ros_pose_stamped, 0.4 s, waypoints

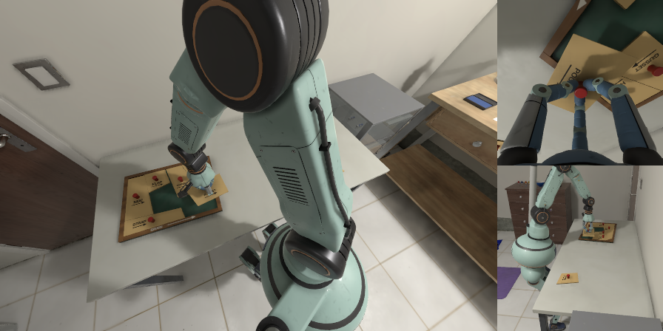R 348 79 81, 0 -1 -100, 98 -22 1, 9, tips 0 -12 145, 11 7 146, -11 6 146. Base. Camera 25 161 680, 40 -38 -83, -69 -72 0
pose: {position: {x: 0.3484, y: 0.0790, z: 0.0814}, orientation: {x: 0.781, y: 0.624, z: -0.001, w: 0.004}}
gripper: {position: 0.0089}
thumb: {thumb_x: 0.0000, thumb_y: -0.0115, thumb_z: 0.1452}
index: {index_x: 0.0114, index_y: 0.0073, index_z: 0.1458}
middle: {middle_x: -0.0109, middle_y: 0.0057, middle_z: 0.1457}
base: {forward: 0.0000, left: 0.0000, turn_left: 0.000}

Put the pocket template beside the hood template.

pose: {position: {x: 0.3582, y: 0.1358, z: 0.0543}, orientation: {x: 0.847, y: 0.531, z: 0.004, w: 0.001}}
gripper: {position: 0.0213}
thumb: {thumb_x: 0.0000, thumb_y: 0.0115, thumb_z: 0.1303}
index: {index_x: -0.0185, index_y: -0.0108, index_z: 0.1208}
middle: {middle_x: 0.0200, middle_y: -0.0104, middle_z: 0.1198}
